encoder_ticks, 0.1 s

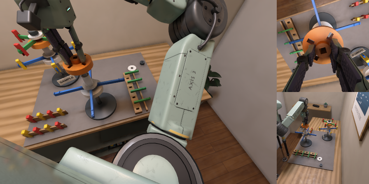R joints 7 118 -57 104 -53 112 -87, 440 304 324, 0 0 -100, -33 94 0, 30. Torso joints 597. Base. Camera 225 24 538, 56 19 -81, 33 -95 0
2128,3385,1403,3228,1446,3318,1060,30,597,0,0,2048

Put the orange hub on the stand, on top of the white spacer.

2130,3380,1400,3238,1442,3311,1063,0,597,0,0,2048
